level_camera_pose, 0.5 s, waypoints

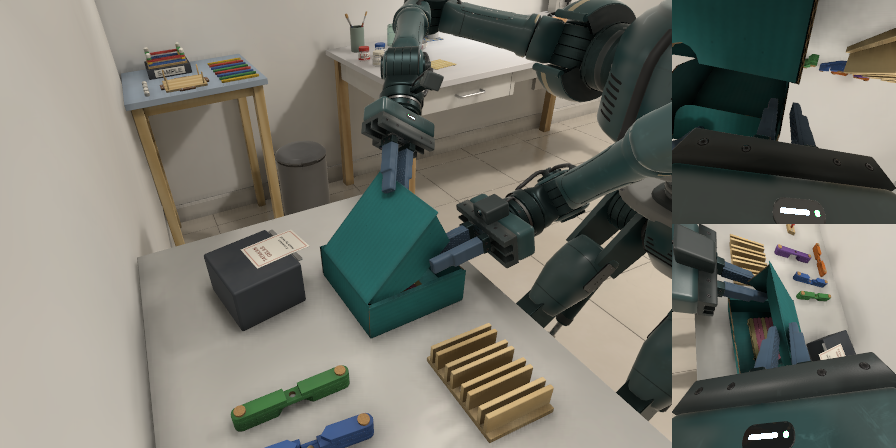R 63 334 599, -15 61 -78, -75 -58 -31, 16. L 105 395 503, -92 20 -34, 34 -3 -94, 18. Base. Camera 494, -4 55 83, 100 7 0
R516584400485561422425442469016 L526599376408520466534497406018 B500500500

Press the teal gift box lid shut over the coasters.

R516584400486562423424443468015 L529598376
